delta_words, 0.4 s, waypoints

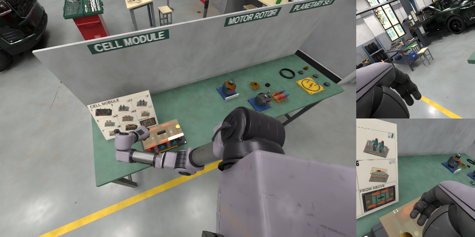R -234 790 351, -15 98 12, 64 1 77, 35, tips 14 22 124, 23 74 125, 5 71 124, -12 41 61, -27 39 56. L -121 730 -325, -27 94 19, 95 29 -9, 42, tips 15 -18 124, 23 -75 125, 5 -75 125, -13 -76 122, -34 -76 109. Base. Camera 1787, 0 86 52, 100 0 0

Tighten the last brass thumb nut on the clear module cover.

R left 3 up 14 away 2 tipaway 8 ccw 14 tipleft 8 open 11t501495501i500504500m500506501r500499505l500499504 L right 0 open 1t500500500i500500500m500501500r500500500l500500500 B500500500
